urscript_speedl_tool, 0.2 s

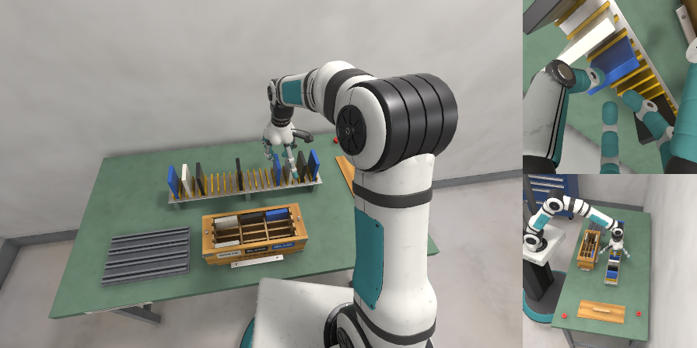R 59 613 567, 0 100 0, -99 0 -15, 28, tips 0 -22 147, 111 -36 131, 13 18 147, -13 18 147, -112 -36 130. Base. Camera 826, 0 79 62, 100 0 0

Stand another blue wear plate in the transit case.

speedl(in_tool([-0.001, 0.004, 0.068, 0.00, 0.00, 0.00]), a=5)
rq_move(210)
set_thumb([0.000, 0.000, 0.000])
set_index([0.000, 0.000, 0.000])
set_middle([0.000, 0.000, 0.000])
set_ring([0.000, 0.000, 0.000])
set_little([0.000, 0.000, 0.000])
set_base([0.000, 0.000, 0.00])
